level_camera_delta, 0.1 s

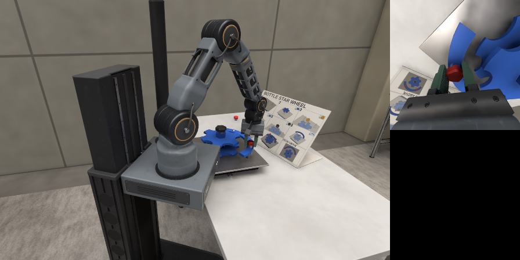R 254 476 880, 0 100 0, -97 0 24, 30. Base. Camera 607, 0 42 91, 100 0 0

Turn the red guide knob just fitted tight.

R500501500500557500490 B500500500
